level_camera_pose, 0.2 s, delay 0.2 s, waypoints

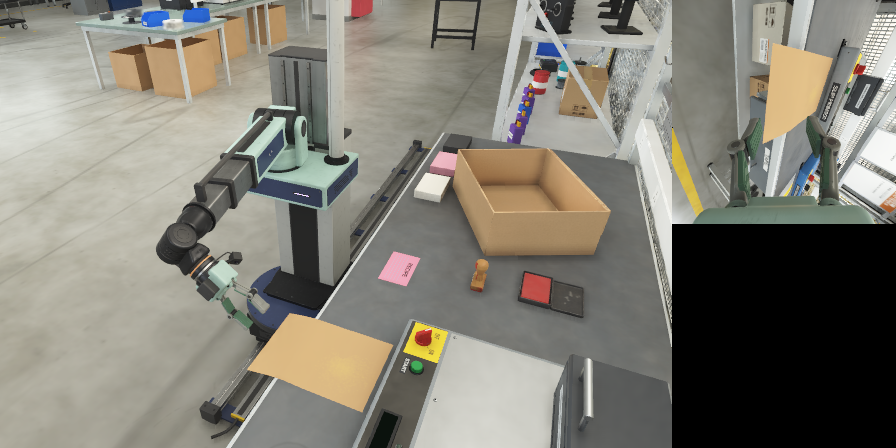R -185 706 720, 72 60 -34, 62 -78 -7, 57. Base. Camera 1558, 0 55 84, 100 1 0
R454677430572560466562422493057 B500500500

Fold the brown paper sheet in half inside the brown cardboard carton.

R452689430591505459506400502057
